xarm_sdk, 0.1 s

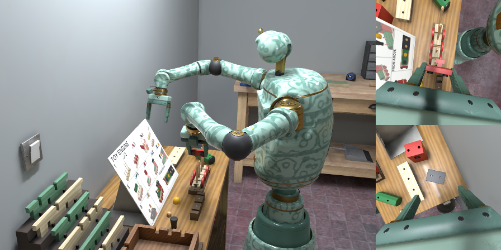R 629 -243 175, 11 32 -94, 93 -36 -1, 94. L 403 167 181, -9 -34 -94, -97 24 0, 57. Base. Camera 353 1619 843, 6 -93 -35, -100 -7 1
right.set_servo_cartesian([629.0, -242.7, 175.4, -179.3, -20.0, 68.4])
right.set_gripper_position(726)
left.set_servo_cartesian([403.0, 166.6, 181.1, 179.9, -20.6, -103.9])
left.set_gripper_position(440)
base.move(0.0, 0.0, 0.0)

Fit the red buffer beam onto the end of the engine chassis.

right.set_servo_cartesian([629.0, -242.8, 175.4, -179.3, -20.0, 68.4])
left.set_servo_cartesian([409.4, 193.2, 149.7, 180.0, -20.4, -99.9])
left.set_gripper_position(363)
base.move(0.1, 0.2, 0.0)
